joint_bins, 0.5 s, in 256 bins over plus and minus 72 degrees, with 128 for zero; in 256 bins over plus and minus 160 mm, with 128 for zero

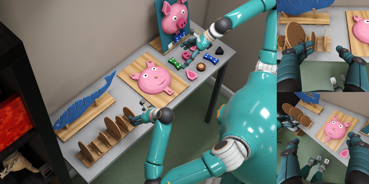R joints 15 126 37 133 -69 46 -39, 430 -154 285, 53 39 -75, 37 -90 -22, 126, tips 0 -75 146, 12 74 147, -12 74 147. L joints 65 55 -22 135 -133 98 -44, 517 158 145, 65 -18 -74, -32 -95 -5, 61, tips 0 45 146, 12 -34 147, -12 -34 147. Torso joints 400. Base. Camera 77 1021 1778, 25 -50 -83, -89 -46 0

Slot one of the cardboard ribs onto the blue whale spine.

128 128 128 128 128 128 128 255 128 128 128 128 128 128 128 128 128 133 130 120 129 126 130 138 54 128 114 128 128 137 128 128 137 128 128 128 128 128
